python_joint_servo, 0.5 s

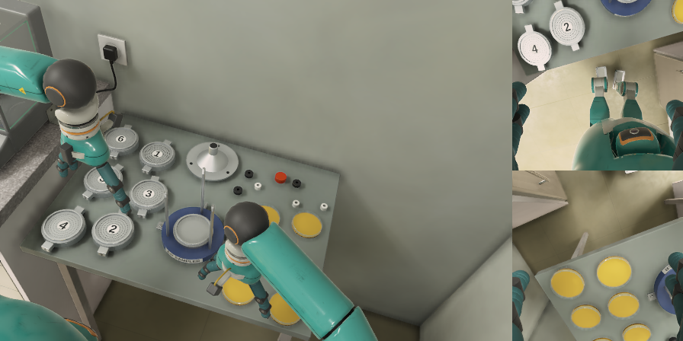R joints 115 73 -62 122 109 -98 -12, 404 -163 191, 1 0 -100, 0 100 0, 126, tips 0 -75 146, 12 74 147, -12 74 147. L joints 154 71 -82 112 -46 100 -12, 345 130 346, 0 0 -100, 0 -100 0, 126, tips 0 75 145, 12 -74 147, -12 -74 147. Torso joints 394. Base. Camera 40 -340 999, 60 30 -74, 55 -82 12
right.servo_j([2.003, 1.272, -1.091, 2.128, 1.908, -1.711, -0.214])
right.gripper.move(0.126)
right.move_thumb(0.000, -0.075, 0.146)
right.move_index(0.012, 0.074, 0.147)
right.move_middle(-0.012, 0.074, 0.147)
left.servo_j([2.695, 1.240, -1.431, 1.959, -0.799, 1.750, -0.207])
left.gripper.move(0.126)
left.move_thumb(0.000, 0.075, 0.145)
left.move_index(0.012, -0.074, 0.147)
left.move_middle(-0.012, -0.074, 0.147)
torso.move(0.394)
base.move(0.000, 0.000, 0.000)

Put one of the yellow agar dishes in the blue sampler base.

right.servo_j([2.005, 1.272, -1.090, 2.130, 1.910, -1.711, -0.210])
left.servo_j([2.697, 1.243, -1.430, 1.963, -0.797, 1.750, -0.205])
base.move(0.083, -0.049, 0.212)
